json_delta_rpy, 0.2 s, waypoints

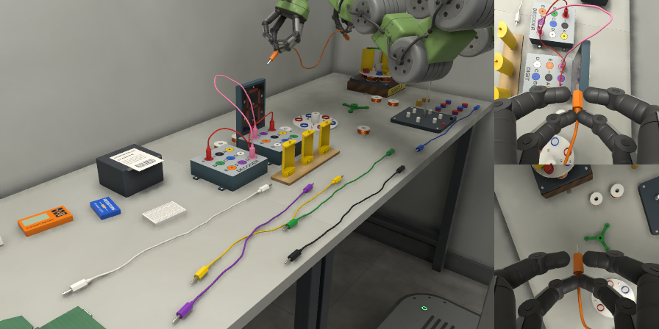R 637 -299 279, 6 -27 -96, -96 25 -13, 12, tips 18 -14 131, 18 14 130, -18 8 144, -18 -4 142. L 615 109 284, 11 48 -87, 98 8 16, 12, tips 18 14 131, 18 -14 130, -18 -6 144, -18 8 144. Base. Camera -238 1150 560, 61 -66 -43, -73 -68 0

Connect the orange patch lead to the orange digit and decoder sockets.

{"right": {"position": {"x": 0.9, "y": 2.2, "z": 0.2}, "rotation": {"roll": -0.1, "pitch": 0.1, "yaw": 0.0}, "thumb": {"thumb_x": 0.0, "thumb_y": 0.0, "thumb_z": -0.9}, "index": {"index_x": 0.0, "index_y": 0.2, "index_z": 0.1}, "middle": {"middle_x": 0.0, "middle_y": -9.5, "middle_z": -5.2}, "ring": {"ring_x": 0.0, "ring_y": 5.8, "ring_z": -2.6}}, "left": {"position": {"x": 1.0, "y": 2.1, "z": -0.7}, "rotation": {"roll": -0.1, "pitch": 0.0, "yaw": 0.0}, "thumb": {"thumb_x": 0.0, "thumb_y": 0.5, "thumb_z": -0.7}, "index": {"index_x": 0.0, "index_y": -0.2, "index_z": 0.1}, "middle": {"middle_x": 0.0, "middle_y": 7.1, "middle_z": -3.3}, "ring": {"ring_x": 0.0, "ring_y": -8.4, "ring_z": -4.3}}, "base": {"forward": -7.3, "left": 25.9, "turn_left": 0.2}}
